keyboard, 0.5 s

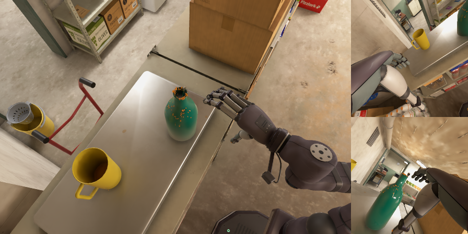R 105 604 262, -57 70 43, -51 -71 48, 114, tips 15 -38 129, 21 123 132, 4 123 132, -13 124 127, -30 124 109. L -20 536 -164, 0 100 0, 86 0 -51, 114, tips 15 24 137, 21 -109 141, 4 -109 140, -13 -110 136, -28 -111 118. Camera 2123, -4 91 42, 100 4 0

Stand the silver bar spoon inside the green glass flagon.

R> a2 f22 w11 k16 e8 j10
